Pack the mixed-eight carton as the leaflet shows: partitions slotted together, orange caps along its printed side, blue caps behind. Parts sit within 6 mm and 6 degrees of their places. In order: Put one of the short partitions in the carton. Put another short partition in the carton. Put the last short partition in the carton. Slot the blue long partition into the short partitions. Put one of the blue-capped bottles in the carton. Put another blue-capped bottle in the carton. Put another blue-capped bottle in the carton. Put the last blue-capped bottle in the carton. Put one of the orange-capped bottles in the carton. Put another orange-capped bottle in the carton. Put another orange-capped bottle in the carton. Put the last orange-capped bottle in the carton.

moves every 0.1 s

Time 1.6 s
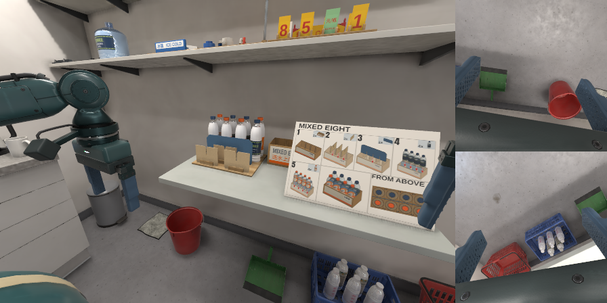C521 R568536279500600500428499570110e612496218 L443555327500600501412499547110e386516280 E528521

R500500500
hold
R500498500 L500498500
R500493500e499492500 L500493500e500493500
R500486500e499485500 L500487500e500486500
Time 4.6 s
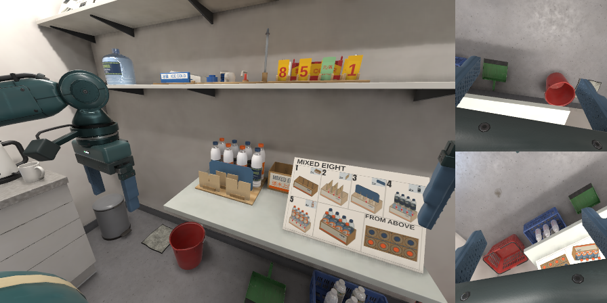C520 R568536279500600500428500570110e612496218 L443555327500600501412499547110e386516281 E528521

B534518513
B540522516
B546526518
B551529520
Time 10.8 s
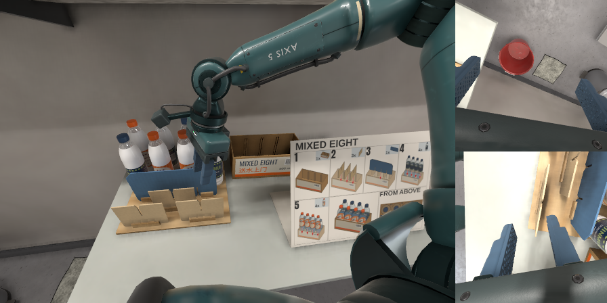C539 R486575320483598491453500588036e566495316 L388548250499600500407499464110e385509177 E479539

R485527508499519503500
R486526508499519503500e487508507
R487525507499518503500e489510508
R490520506499515503500e492511508
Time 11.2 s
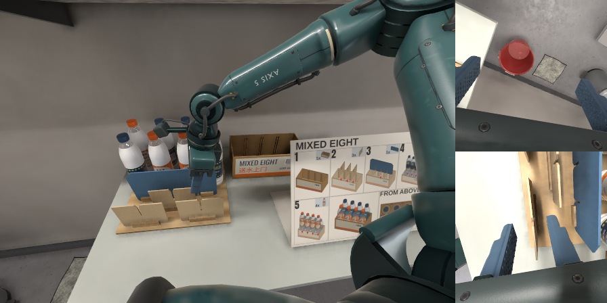C539 R479587323476597495482500598036e560498319 L388548250499600500407499464110e385509177 E479539

R493515504500511502500e495510507
R496507502500506501500e499507505
R498502501e500503502
Re501500500
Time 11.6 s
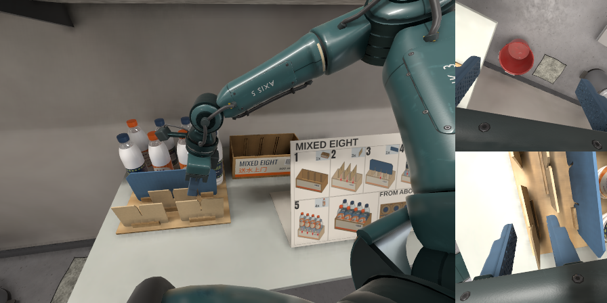C539 R478590324474597497489501599036e559501321 L388548250499600500407499464110e385509177 E479539

hold
hold
Re506511506
Re512523511
R501501500e514529513
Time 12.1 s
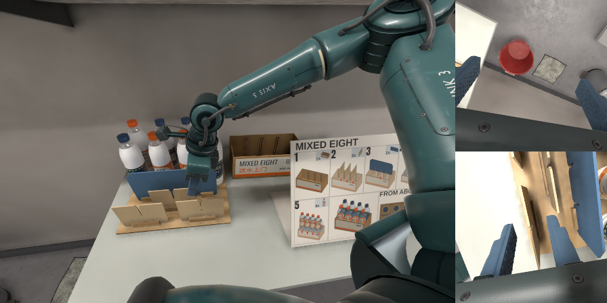C539 R478590324474597497489500599036e561506324 L388548250499600500407499464110e385509177 E479539

R501501500e512531512
Re510530510
Re509532509
R501500501e507528507
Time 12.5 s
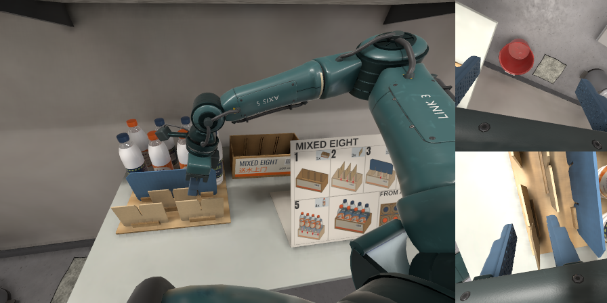C539 R478589324474597497489500599036e566518328 L388548250499600500407499464110e385509177 E479539

Re504517504
hold
hold
hold
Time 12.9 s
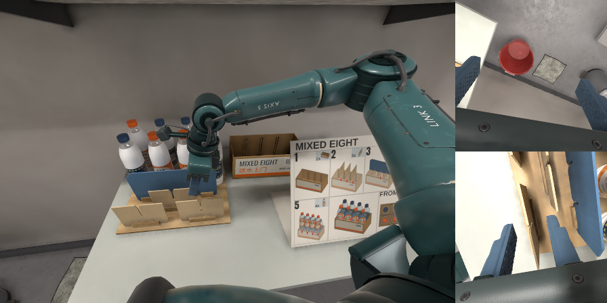C539 R478590324474597497489500599036e567523329 L388548250499600500407499464110e385509177 E479539

R498508497501500500490
R497518494
R498528494
R499533496
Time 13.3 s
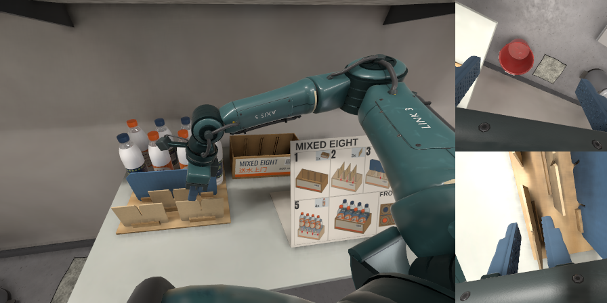C539 R477597322474597497489500599026e565526330 L388548250499600500407499464110e385509177 E479539

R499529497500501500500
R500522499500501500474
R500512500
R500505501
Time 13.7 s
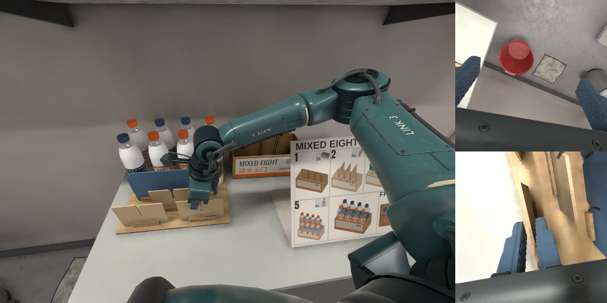C539 R477606321474597498490500599013e563530331 L388548250499600500407499464110e385509177 E479539

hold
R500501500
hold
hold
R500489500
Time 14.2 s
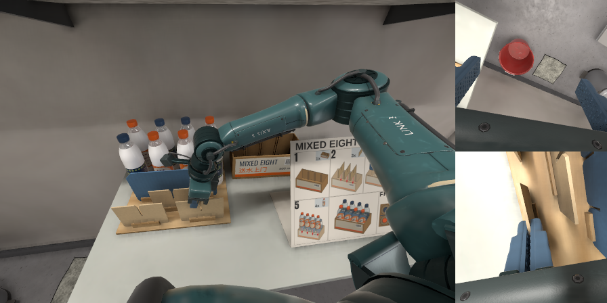C539 R477606322474597498490500599002e563531331 L388548250499600500407499464110e385509177 E479539

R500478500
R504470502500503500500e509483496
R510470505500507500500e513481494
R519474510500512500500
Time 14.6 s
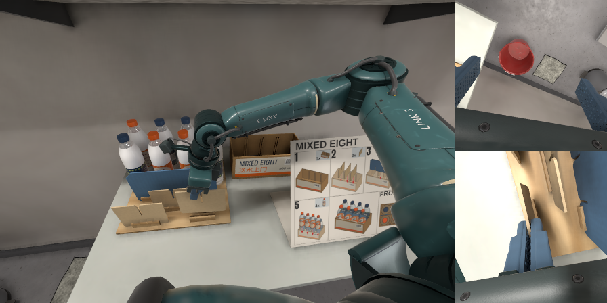C539 R479595323474597499495499600003e567524329 L388548250499600500407499464110e385509177 E479539

R526479514500516500500
R529483516500518500500
R529485517500518500500
R529487517499518500500
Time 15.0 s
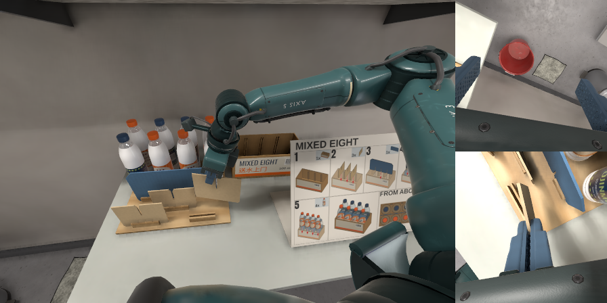C539 R490587329474596506519499598002e579521325 L388548250499600500407499464110e385509177 E479539

R530487518499518500500
R531487519500518500500
R531487520500518499500e525495486
R532487523500519499500
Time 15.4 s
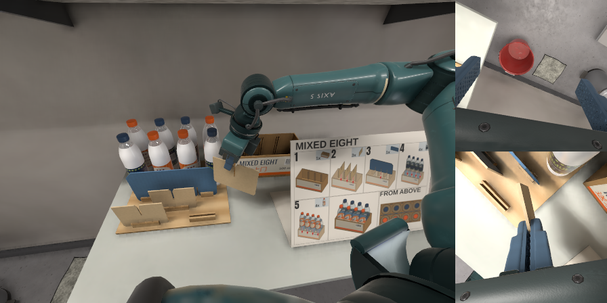C539 R503582337476596512545500589002e591520320 L388548250499600500407499464110e385509177 E479539

R533486526500519500500
R535487529500518500500
R535487531500518500500
R535489534500518499500
